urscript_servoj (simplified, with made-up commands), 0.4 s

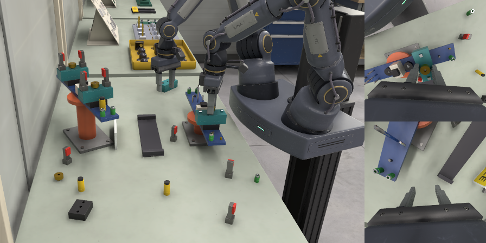R joints -24 26 -40 116 -5 40 62, 393 -279 971, 0 0 -100, 94 33 0, 52. L joints -19 34 21 113 -35 53 27, 350 11 1003, 0 0 -100, 61 79 0, 34. Torso joints 577. Base. Camera 938 1017 1536, -39 -80 -45, -91 41 4
right: servoj([-0.4239, 0.4486, -0.7010, 2.0174, -0.0914, 0.6987, 1.0894])
right: rq_move(135)
left: servoj([-0.3374, 0.5980, 0.3720, 1.9730, -0.6055, 0.9325, 0.4678])
left: rq_move(177)
set_torso([0.577])
set_base([0.000, 0.000, 0.0000])

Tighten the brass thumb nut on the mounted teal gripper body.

right: servoj([-0.4245, 0.4478, -0.7012, 2.0171, -0.0915, 0.6997, 1.0897])
left: servoj([-0.4842, 0.5751, 0.1865, 1.9725, -0.4927, 0.8850, 1.2135])
set_base([0.000, 0.000, 0.0001])
